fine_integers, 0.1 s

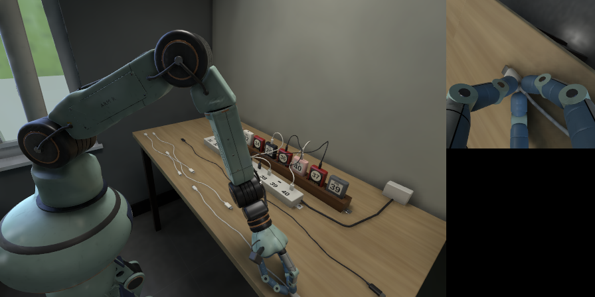R 347 -482 15, 0 -71 -71, 0 71 -71, 7, tips 0 -12 146, 10 4 146, -11 4 146. Base. Camera 28 -621 556, 53 70 -48, 81 -59 3
34724,-48235,1498,6,28982,-12047,730,0,-1227,14632,1000,371,14617,-1122,427,14571,0,0,0

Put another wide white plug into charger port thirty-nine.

34639,-48347,996,-2,29004,-12025,150,0,-827,14632,600,371,14617,-722,427,14671,1,1,0
